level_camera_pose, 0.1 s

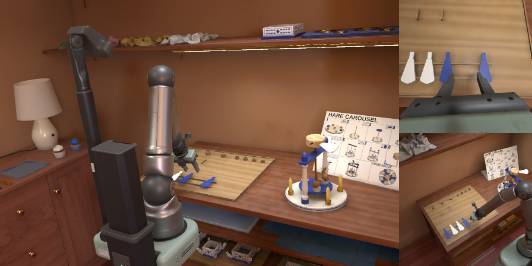R -110 721 1635, 25 87 41, 89 -5 -45, 53. Camera 1594, -3 32 95, 100 10 0
R473680659525587541589495455053

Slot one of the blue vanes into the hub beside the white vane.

R464684664526587542587499450053
